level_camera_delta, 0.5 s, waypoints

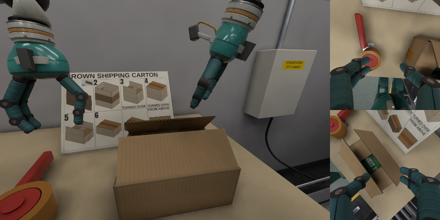R 82 75 300, -32 93 18, 42 -3 91, 66, tips 0 -42 145, 12 40 146, -12 41 147. L -232 114 247, 5 99 -12, 96 -1 28, 66, tips 0 42 145, 12 -41 147, -12 -41 146. Base. Head 0 20. Camera 301, 0 34 94, 100 0 0

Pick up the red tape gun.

R536494482508475508501t500500500i500501500m500500500 L385543526472492493499t500500500i500501500m500500500
